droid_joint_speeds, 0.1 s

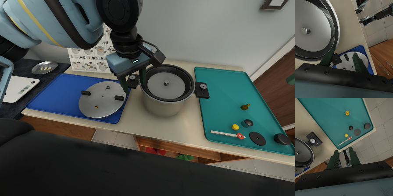R joints 147 61 -88 113 -63 111 78, 396 -304 268, 1 0 -100, -35 -94 0, 32. L joints 129 31 -83 114 106 -98 -46, 408 99 171, 1 0 -100, -76 65 0, 58. Torso joints 421. Base. Camera 179 13 420, 59 11 -80, 18 -98 0

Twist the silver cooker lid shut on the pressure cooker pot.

[0.00, 0.01, 0.00, 0.00, 0.00, 0.00, -0.01, 0.71, -0.21, 0.66, 0.09, 0.21, -0.16, -0.18, -1.20, 0.47, 0.000, 0.000, 0.000, 0.00]
